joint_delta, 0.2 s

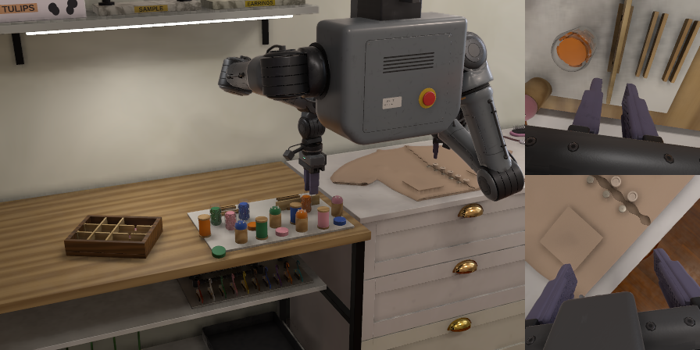R joints -24 12 14 135 62 -91 -26, 307 -471 149, 36 -31 -88, -64 -77 0, 94. L joints 81 4 -111 84 -67 -6 79, 426 -18 65, 0 0 -100, 100 -3 0, 26. Torso joints 485. Camera -1267 833 812, 87 -35 -35, -38 -92 -2

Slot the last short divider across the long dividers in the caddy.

R501499501500500500499500 L478493487473519489483500
